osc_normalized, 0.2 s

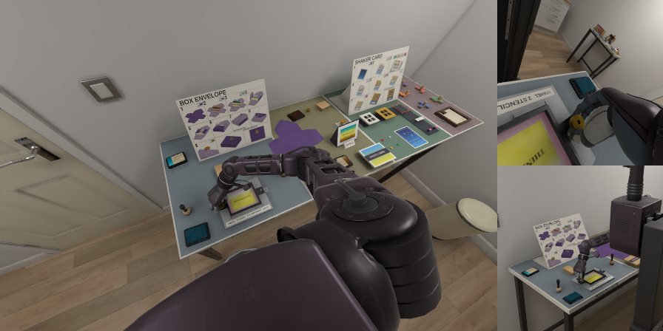R 373 -47 39, 0 0 -100, -29 96 0, 19, tips 13 24 104, 20 55 105, 5 55 105, -8 34 52, -17 34 47. Base. Head -29 57. Camera 113 -35 708, 47 -26 -84, -48 -88 0

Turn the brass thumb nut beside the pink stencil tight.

[0.002, 0.001, -0.007, 0.005, -0.002, -0.611, 0.92, 0.001, -0.017, 0.006, 0.000, 0.006, 0.000, 0.001, 0.013, 0.000, 0.000, 0.000, -0.010, -0.002, -0.002, -0.010, 0.000, 0.000, 0.000, 0.000, 0.000]
